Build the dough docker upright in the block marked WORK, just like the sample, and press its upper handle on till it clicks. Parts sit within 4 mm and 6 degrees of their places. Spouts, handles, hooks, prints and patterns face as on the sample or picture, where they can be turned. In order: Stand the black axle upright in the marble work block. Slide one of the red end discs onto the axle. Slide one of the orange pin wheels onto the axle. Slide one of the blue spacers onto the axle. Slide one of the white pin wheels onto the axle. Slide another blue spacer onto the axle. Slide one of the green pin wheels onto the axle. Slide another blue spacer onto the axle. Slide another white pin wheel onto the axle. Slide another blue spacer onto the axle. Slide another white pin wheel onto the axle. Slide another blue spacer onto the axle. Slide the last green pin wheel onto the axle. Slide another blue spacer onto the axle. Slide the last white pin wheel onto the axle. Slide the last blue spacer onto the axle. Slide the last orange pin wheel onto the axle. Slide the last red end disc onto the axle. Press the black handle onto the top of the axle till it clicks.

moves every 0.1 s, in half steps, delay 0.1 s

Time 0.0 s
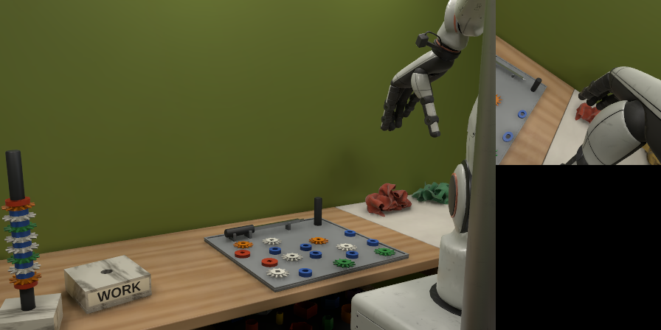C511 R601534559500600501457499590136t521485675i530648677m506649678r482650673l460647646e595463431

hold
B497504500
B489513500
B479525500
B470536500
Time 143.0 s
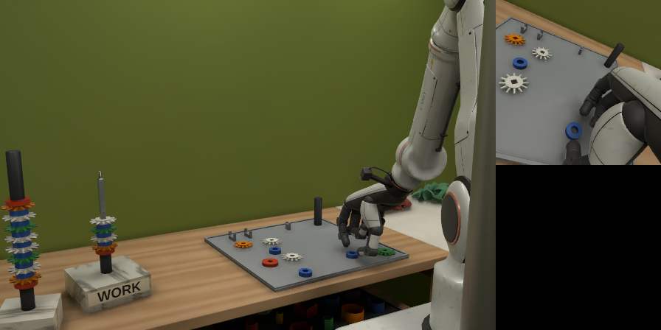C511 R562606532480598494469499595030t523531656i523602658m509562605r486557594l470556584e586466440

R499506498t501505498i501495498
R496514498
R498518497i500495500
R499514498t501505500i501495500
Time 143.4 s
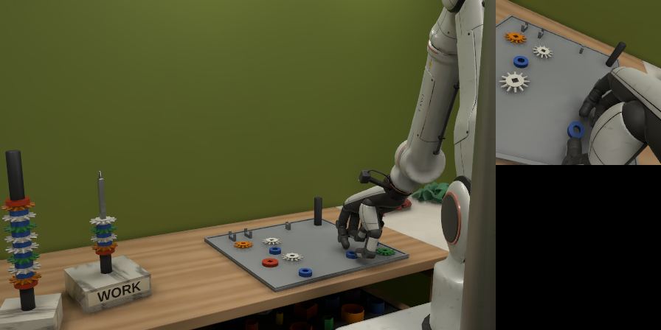C511 R561608532480598494469499595023t524535655i524597656m509562605r486557594l470556584e586466441

R500508500i501495500
R500504500i500495500
Rt500502500i500495500
Rt500502500i501495500
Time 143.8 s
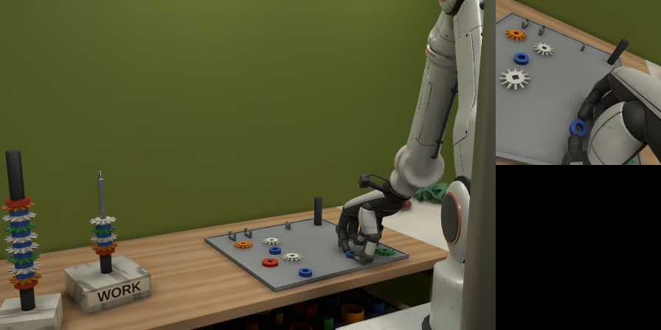C511 R561610532480598494469499595016t525540655i525592656m509562605r486557594l470556584e586467443

Rt500503500i501495500
Rt500499500i500499500
Rt500502499i500498498m500500498r500501498l500500498
Rt500504498i500496497m500499495r500500496l501500496
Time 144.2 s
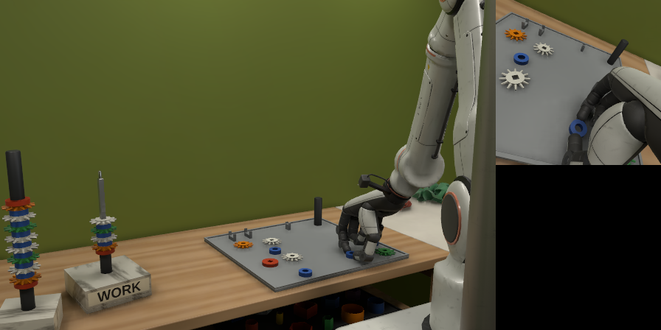C511 R561610532480598494469499595013t525541655i525588657m509562605r486557594l470556584e586467443

Rt500505498r500500496l501501496
R502498499t500506499i501494499m500500495r500500496l501501496
R502490499m500500495r500500496l501501497
R500480497m500500496r500500496l501501497
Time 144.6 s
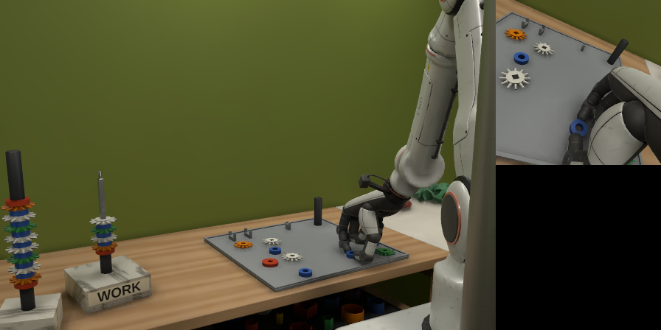C511 R561610532480598494469499595011t524542654i525587656m509562599r486557588l470557579e586467443

R499470498t501506498m500500496r500501496l500501497
R500464500m500500496r500501496l500501497
R500466500m500500496r499501496l500501497
R502476499m500501496r499501497l500501497
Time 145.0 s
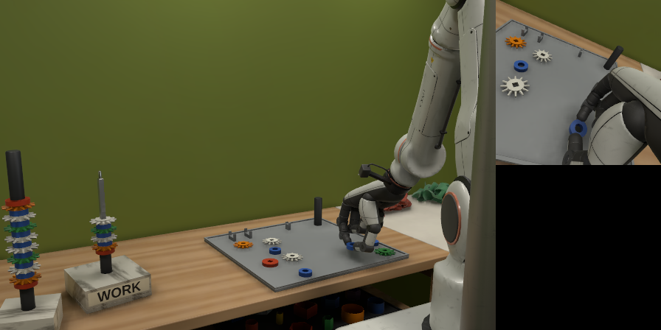C511 R561604532480598495469499595011t524542655i525587657m509562594r487558584l470558576e585465438

R502488499
Rm500502498r500502498
hold
hold
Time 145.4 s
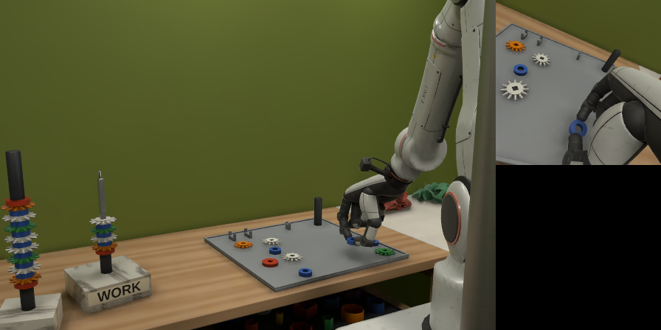C511 R561601532480598494469499595012t524542655i525587657m509564589r486560580l469559573e585465435

Rr499502499
hold
R497500500
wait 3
R482496494500498500500t501505498i501496498
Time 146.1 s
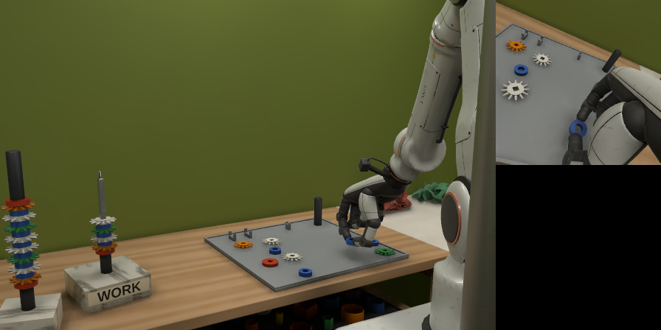C511 R561601532480598494469499595012t524542655i525587657m509564589r485561580l469559572e585465436

R461492490t501504498
R445492485500496500500i500497499
R431494481500494500500t500504499
R420496476500494500500m500500501r500500501l500500501
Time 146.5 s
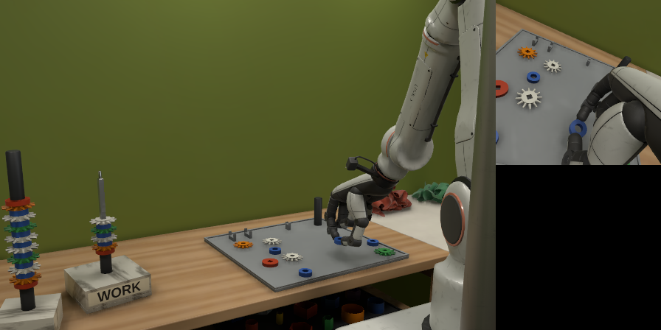C511 R551600530480598494467499594013t525541654i525587657m509564589r485561580l469559572e584464434

R412496475500492500500t500503499m500499502r500499501
R409498475500490500500m500499502r500499502l501499502
R407498476500490500500m500500502
R409498475500488503500m500500502
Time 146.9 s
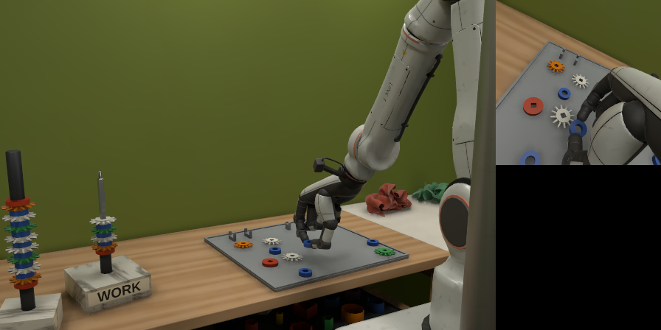C511 R532600524482598492461500592013t525541655i525587657m509563591r486560582l469558574e580464432

R409496475500488503500r500500501
R410496477498488501500l501500501
R410494477498488501500
R410494477500486503500m500500501
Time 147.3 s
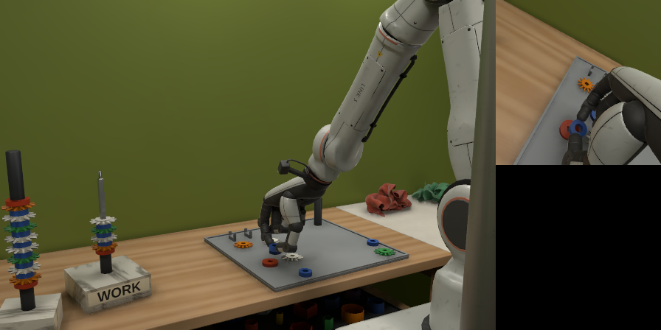C511 R511600519483598490453501588013t525541655i525587657m509563593r486560583l469558575e575465433

R407492476500486503500
R407488476498486501500
R410482477498486501500
R413474477500486503500
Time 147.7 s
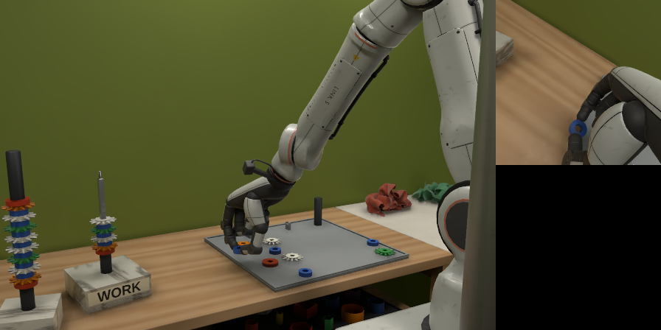C511 R491599514484598487443501582013t525541655i525587657m509563594r486560583l470558575e569466436

R414468479500486503500
R414460479498486501500
R419454478498486501500
R423444480500488503500
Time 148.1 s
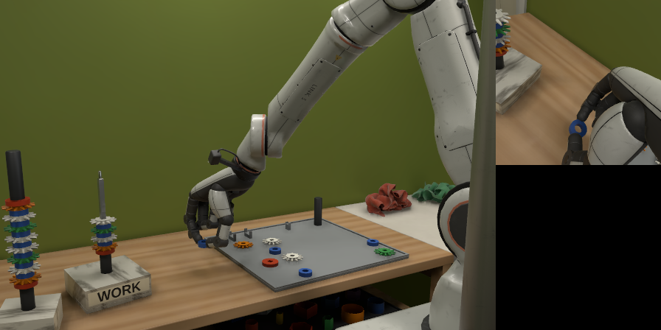C511 R471593508486598485435502576013t525541655i525587657m509563594r486560583l470558575e563468436

R428438480500488503500
R432432482498488501500
R438430483498488501500
R441426483498488501500
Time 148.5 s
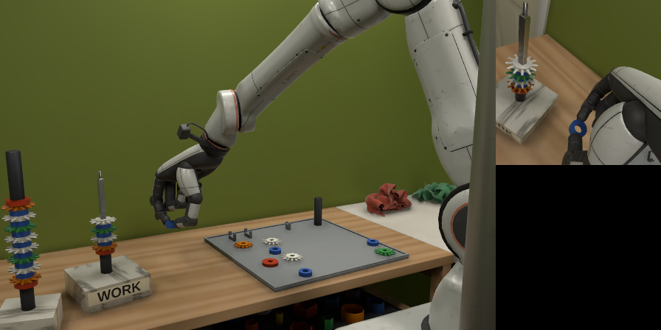C511 R456579504487598484428502569013t525541655i525587657m509563594r486560583l470558575e560468435

R444424483498488501500
R446422484498488501500
R448422483498490501500
R451422483498492501500
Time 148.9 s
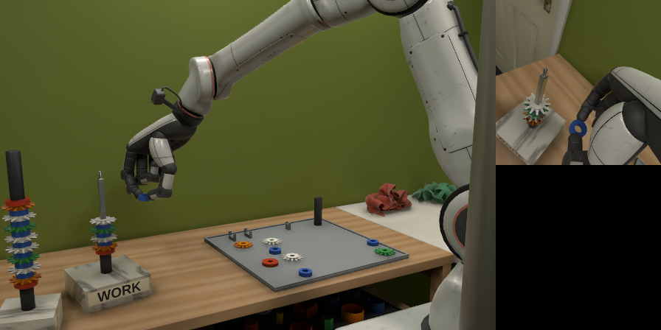C511 R443563500489598482422503563013t525541655i525587657m509563594r486560583l470558575e557469435

R452428482498492501500
R460438481500494503500
R465450482501496502500
R475466481
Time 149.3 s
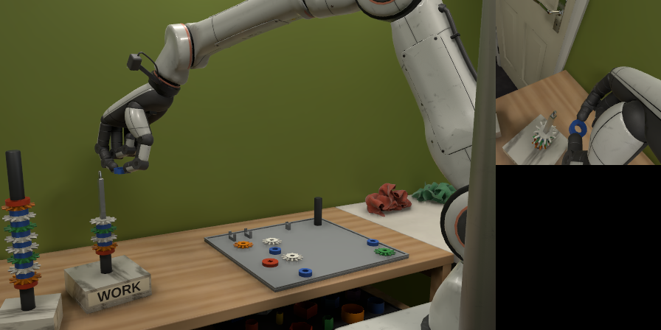C511 R433548496490598481419503559013t525541655i525587657m509563594r486560583l470558575e553470435

R481482482498498501500
R490492487
hold
R503496500
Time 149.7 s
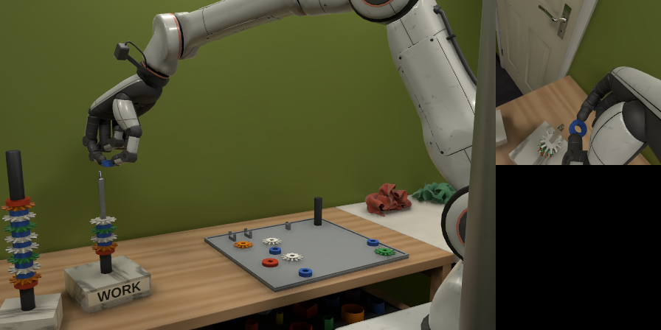C511 R429545493490598481418503558013t525541655i525587657m509563594r486560583l470558575e551471435

hold
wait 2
R504498499
R506496498
R504496499
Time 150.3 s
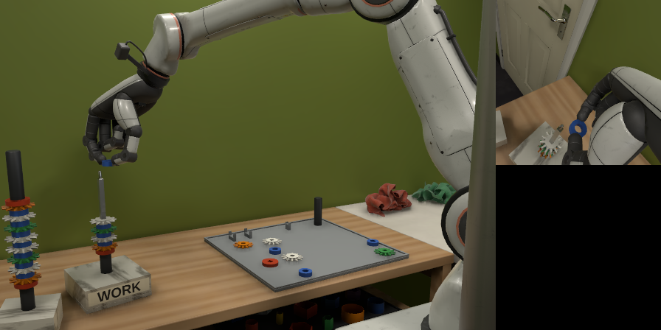C511 R429545494490598481418503558013t525541655i525587657m509563594r486560583l470558575e551471435

hold
hold
hold
R498498491
R492498483502500499500
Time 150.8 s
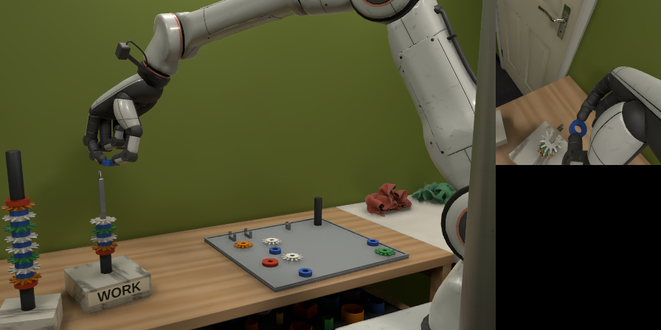C511 R429545494490598481418503558013t525541655i525587657m509563594r486560583l470558575e551471435

R487498477
R487498477
R491500482
R497502490
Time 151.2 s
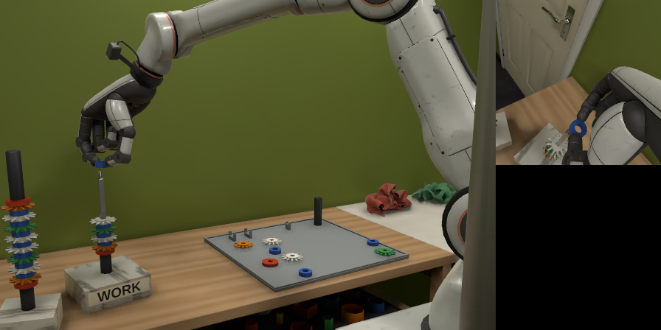C511 R426545489491598481418503558013t525541655i525587657m509563594r486560583l470558575e550471433

R501506494500500500500
R502510496
R503514498
R506514498
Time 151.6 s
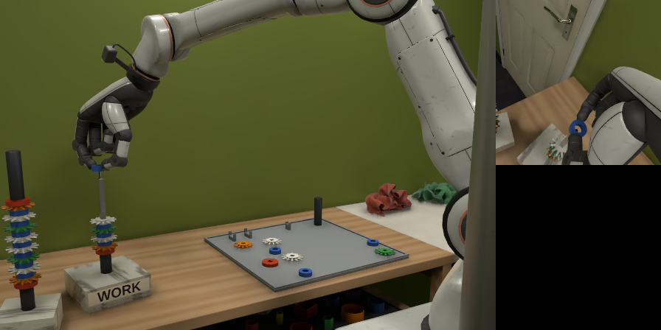C511 R425546488491598481418503558013t525541655i525587657m509563594r486560583l470558575e550471433

R504512499
R500512500
R500512500
R501514502
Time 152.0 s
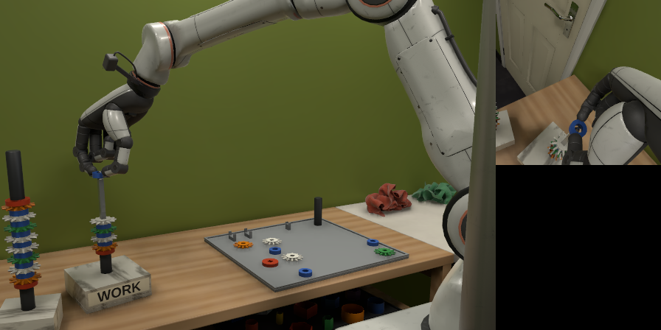C511 R425550488491598481418503558013t525541655i525587657m509563594r486560583l470558575e549471433

R503516500
R504522499
R503530498
R502538499
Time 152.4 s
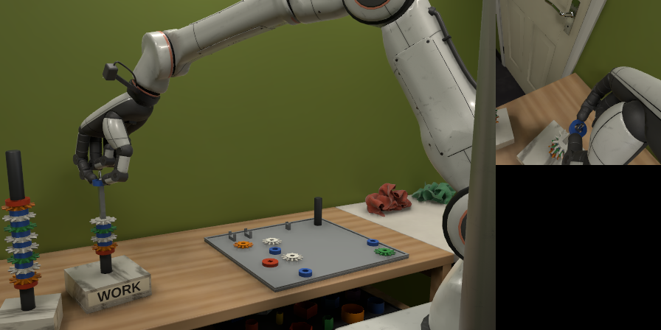C511 R425555488491598481418503558013t525541655i525587657m509563594r486560583l470558575e549472434

R503546498
R504548499
R504544499
R503536500
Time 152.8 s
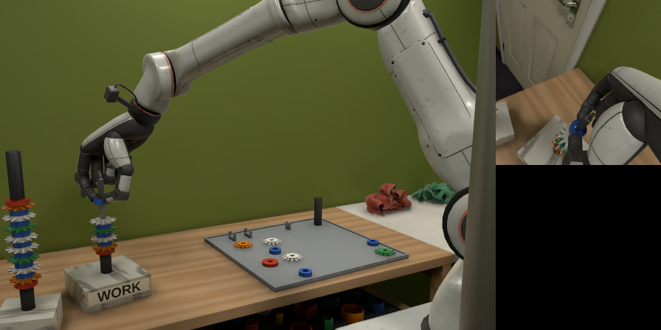C511 R425565488491598481418504558013t525541655i525587657m509563594r486560583l470558575e547473435

R502524499
R504514499
R504506499
hold
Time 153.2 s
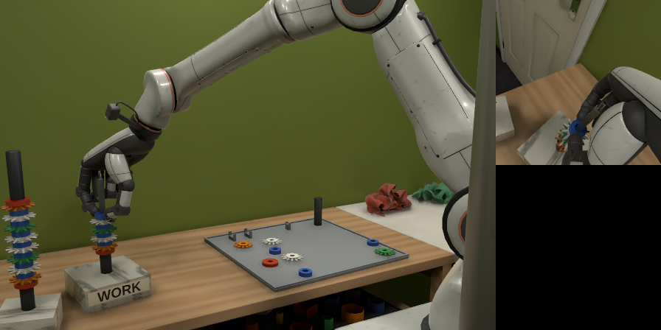C511 R425571488491598481418503558013t525541655i525587657m509563594r486560583l470558575e545474436

hold
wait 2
R502496499t501502499i500498499
Rt500501500i500499500
R502494499t500499500i500501500l500500501
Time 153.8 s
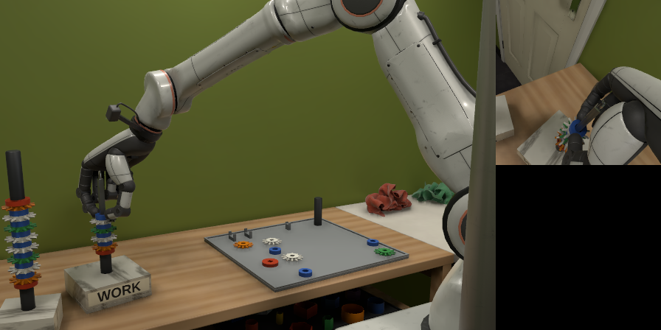C511 R425571488491598481418503558013t525541655i525587657m509563594r486560583l470558575e545474436

R503492500i500501500l500500501
R508486507t500498500i500502500l501500500
R514482514t500497500i500502500l501500499
R523482525t499495500i499507500m500500502r500499502l501499501
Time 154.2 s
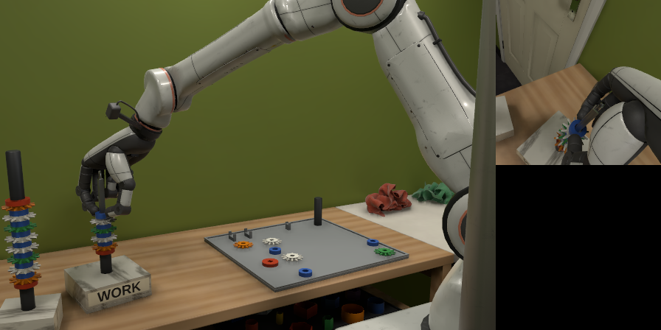C511 R425570488491598481418503558015t525540655i525589657m509563594r486560583l469558576e546474436

R533484538t498491503i498512500m500499506r500497504l501498504
R544492549500502500500t498492504i498511502m500499508r500497505l501497504
R555500553500504500500t499496502m500499507r500497505l501498504
R567510556500508500500m500500505r500500503
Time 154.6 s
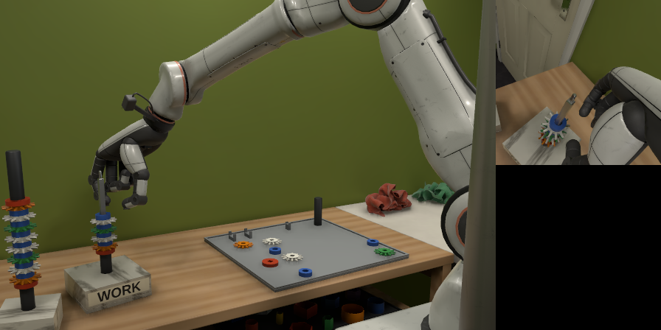C511 R432567497490598482419503558029t523531657i523601658m509562600r486557587l470556579e549473438

R577518559500512500500r500500503l501500503
R580522559501514502500m500500502r500500503l500500502
R582524558503514500500r500500503l500500502
R583526557502516499500r500501502l500501502
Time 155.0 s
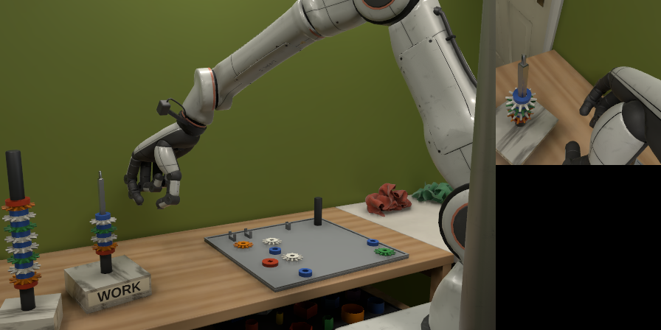C511 R447571510488598482424502565031t523530658i523603659m509562605r486556592l470555583e555471439

R583526554502516499500
R585526555502518499500
R585526555503518500500
R585526555503518500500
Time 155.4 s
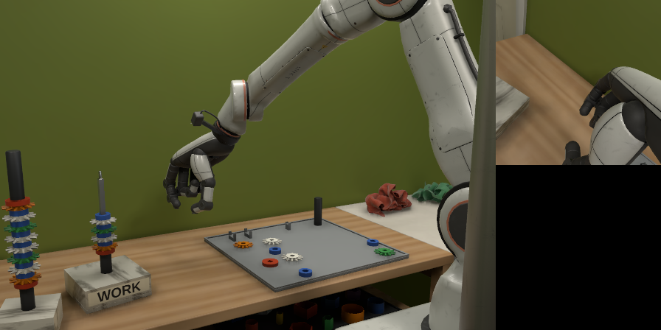C511 R465577523486598485432502574031t523530658i523603659m509562605r486557594l470555585e560470441

R583528554502518499500
R582528555502518499500
R582528555503518500500
R583530554503518500500
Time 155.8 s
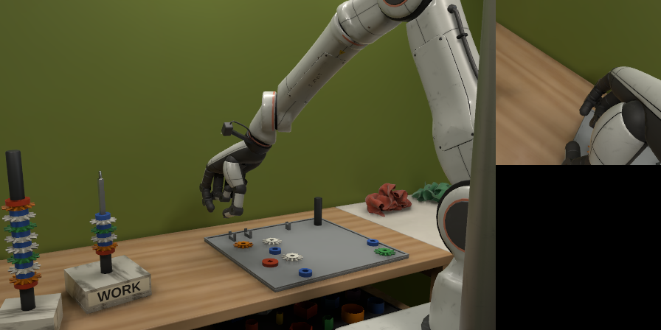C511 R481583534483598487442501581031t523530658i523603659m509562605r486557594l470555585e565470444

R581530554502516499500
R579534552502514499500
R577538549502514499500
R568542543502512499500
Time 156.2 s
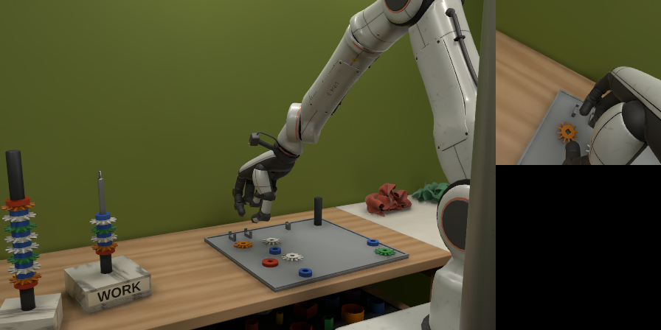C511 R501591548481598490454500589031t523530658i523603659m509562605r486557594l470555585e568471449

R554548536503508500500
R537550524503506500500
R521548511
R508538504
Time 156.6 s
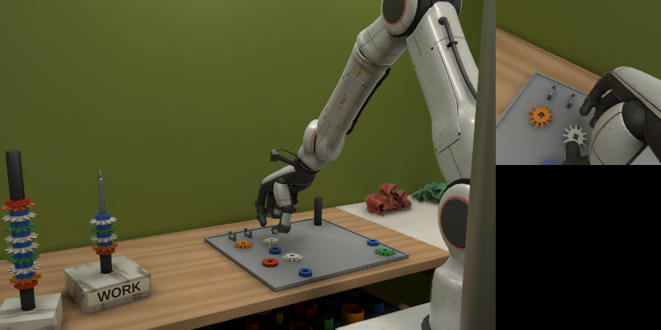C511 R513601556480598492460499592031t523530658i523603659m509562605r486557594l470555585e569475457

R503530500
R500514500
R500504497
R500498497500500500500
